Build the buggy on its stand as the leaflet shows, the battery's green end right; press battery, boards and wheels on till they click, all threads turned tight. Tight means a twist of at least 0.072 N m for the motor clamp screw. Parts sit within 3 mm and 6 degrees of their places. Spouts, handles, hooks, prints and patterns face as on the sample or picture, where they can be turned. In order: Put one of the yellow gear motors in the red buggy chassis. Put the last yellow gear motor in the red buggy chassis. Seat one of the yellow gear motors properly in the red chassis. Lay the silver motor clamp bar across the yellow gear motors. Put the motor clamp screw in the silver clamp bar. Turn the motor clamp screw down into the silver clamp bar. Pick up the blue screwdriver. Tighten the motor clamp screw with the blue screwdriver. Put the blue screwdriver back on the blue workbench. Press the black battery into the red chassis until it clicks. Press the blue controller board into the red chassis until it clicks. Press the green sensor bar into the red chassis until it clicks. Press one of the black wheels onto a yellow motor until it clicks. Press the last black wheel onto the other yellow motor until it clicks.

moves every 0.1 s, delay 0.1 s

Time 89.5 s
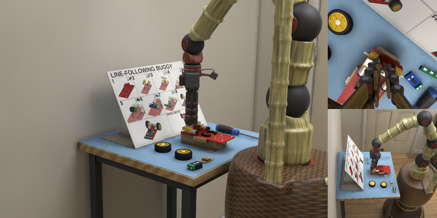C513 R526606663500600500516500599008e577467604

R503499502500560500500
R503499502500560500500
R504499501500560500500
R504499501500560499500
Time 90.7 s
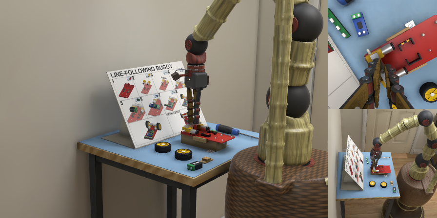C513 R529606664500600500539500408008e579467603

R500499496500560500500
R500499497500559500507
R500499498499542500500
R500499499499518500500
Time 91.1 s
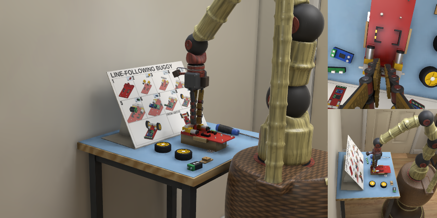C513 R529606662500600500446500416008e579466603

R501499499500504500500
hold
hold
R501500500
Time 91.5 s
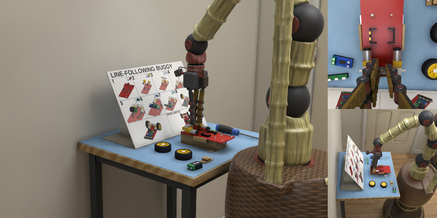C513 R529606662500600500439500421015e579466602

R502499501500482500500
R502498502500458500500
R502498503500444500500
R501498503500441500500
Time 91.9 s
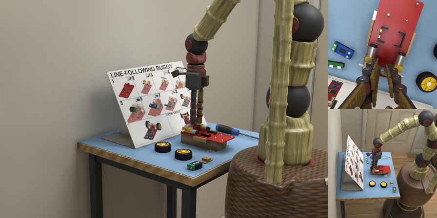C513 R529606662500600500475500403015e579466603

R501498503500441500500
R500498503500441500500
R499498502500441500500
R499498502500441500500
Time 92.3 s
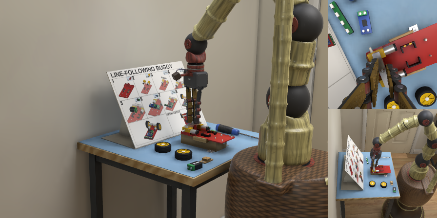C513 R529605664500600500550500413015e579467603

R499499501499441500500
R498499501499441500500
R497499500500441501500
R498498499500441501500
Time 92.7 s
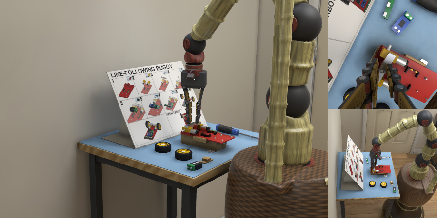C513 R527605665500600500600500494015e578467604

R498498498500440500500
R498498498500440500500
R499499498500441500500
R499499498500441500500
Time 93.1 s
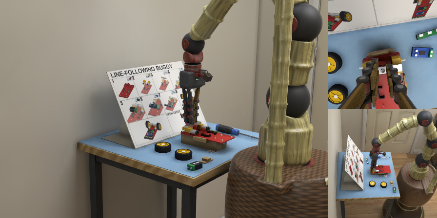C513 R526605664500600500575500566015e577467604

R500499497500441500500
R501499496500441501500
R501498496500441501500
R502498497500441500500
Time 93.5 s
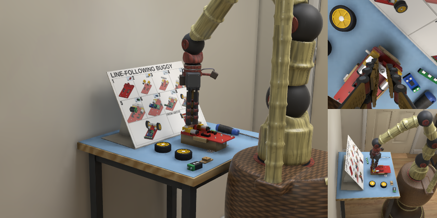C513 R526606663500600500485500599015e578467603

R503499497500441500500
R503499497500441500500
R503499498500441500500
R504499499500441500500
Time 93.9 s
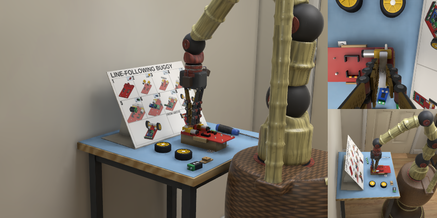C513 R527605662500600500414500551015e578466603

R504499499500441500500
R504498500500442500500
R504498500500458500500
R502498500500482500500
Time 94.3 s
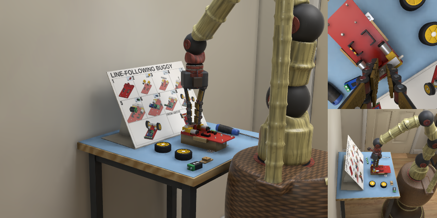C513 R528605661500600500403500477015e579466602

hold
hold
R501499500
R501500500
R502502500
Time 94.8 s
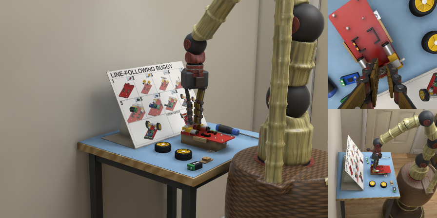C513 R528605661500600500407500462015e579466602

hold
R501499500
hold
hold
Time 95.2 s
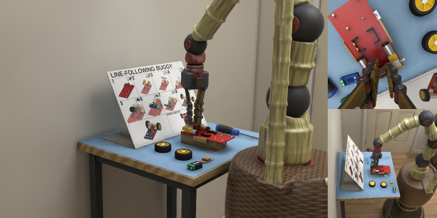C513 R528606661500600500407500462015e579466602

hold
hold
hold
R501499500500500500492
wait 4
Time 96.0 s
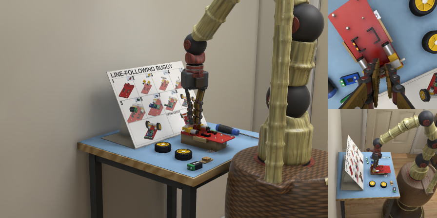C513 R528606662500600500407500462009e579466602

R501498499
R501498499500507500500
R500498499500529501500
R499498500500549501500
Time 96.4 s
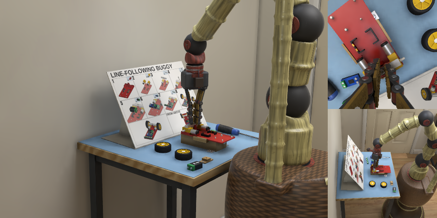C513 R528606661500600500404500471008e579466602

R498498500500557500500
R497498501500559500500
R498498501500559500500
R499499502500559500500
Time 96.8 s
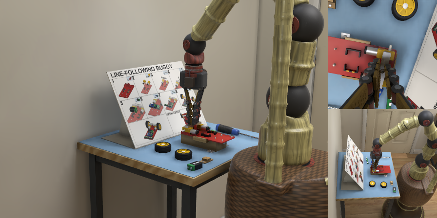C513 R527606662500600500410500543008e578467603

R499499502500559500500
R500498503500559500500
R500498503500559500500
R501498503500560500500
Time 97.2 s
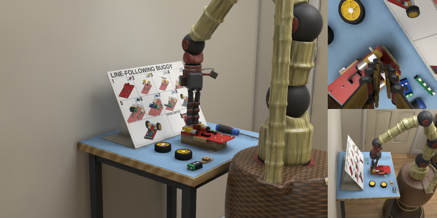C513 R526606663500600500487500599008e578467603

R502498503500560500500
R503498502500559500500
R503499502500559500500
R504499502500559500500
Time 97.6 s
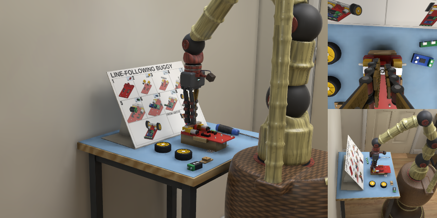C513 R526606664500600500569500573008e577467604

R504499501500559499500
R504499500500559499500
R504499499500559500500
R504499498501559500500
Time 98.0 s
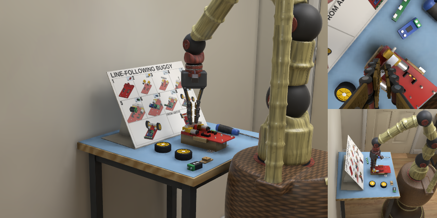C513 R528606665500600500600500493008e577467604

R504499498500559500500
R504499497500559500500
R503499497500560499500
R502499496500559499500
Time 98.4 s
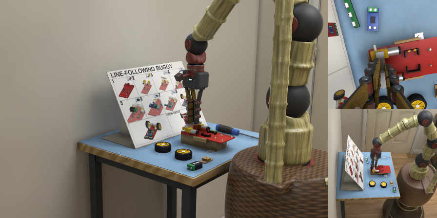C513 R529606664500600500558500418008e578467604

R501499496500559500500
R501499496500559500500
R500499496500559500500
R500499497500552500506
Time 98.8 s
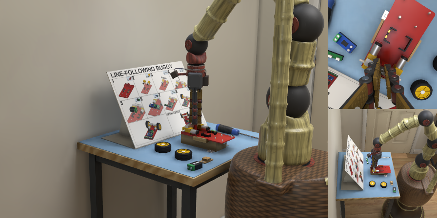C513 R529606663500600500474500404008e579467603

R500499498500530500500
R500499499500510500500
hold
hold
